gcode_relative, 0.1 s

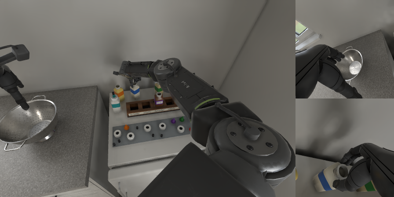R 667 -426 123, 0 1 -100, 50 -87 -1, 42, tips 13 12 105, 20 66 105, 6 68 105, -8 34 52, -18 34 47. L 511 33 447, 0 0 -100, -100 0 0, 81, tips 13 10 103, 18 -89 104, 3 -90 105, -11 -90 102, -24 -88 86. Base. Head -42 47. Camera 116 -53 691, 51 -45 -73, -67 -75 0

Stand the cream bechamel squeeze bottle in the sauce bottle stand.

T1 G91 G1 X0.0 Y0.0 Z0.0 A0.0 B0.0 C0.0 S42.5
T1 M100 (ring) 0.0 0.4 1.5
T2 G91 G1 X-0.4 Y-0.1 Z0.2
